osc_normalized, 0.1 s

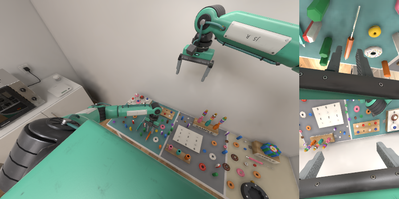R 574 71 512, 0 0 -100, 0 100 0, 110. L 421 203 40, -42 -1 -91, 3 -100 0, 29. Base. Camera 125 40 790, 58 33 -75, 49 -87 0

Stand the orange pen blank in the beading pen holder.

[0.000, 0.000, 0.000, 0.000, 0.000, 0.000, -1.00, 0.001, -0.001, -0.004, 0.000, 0.000, 0.000, 0.47, 0.000, 0.000, 0.000]
